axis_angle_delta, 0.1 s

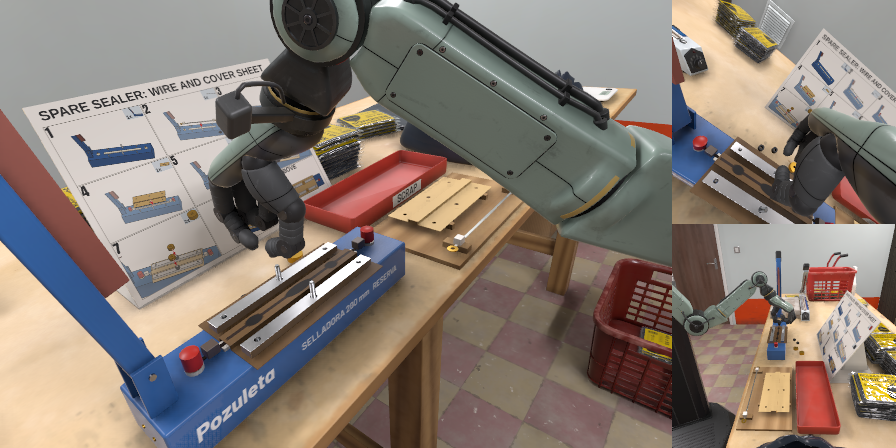R 107 607 112, -4 -6 -100, 41 91 -7, 9, tips 22 37 129, 24 76 130, 8 52 90, -13 48 80. Base. Camera -239 406 352, 83 28 -48, 27 -96 -9

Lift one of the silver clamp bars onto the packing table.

position: 0.0 -0.1 -1.7; rotation: -0.16 -0.32 -0.94 1.3; gripper: 0.9; thumb: 0.0 0.0 0.0; index: 0.0 0.1 0.0; middle: 0.0 0.0 0.1; ring: 0.0 0.0 0.1
base: 0.0 0.0 0.0
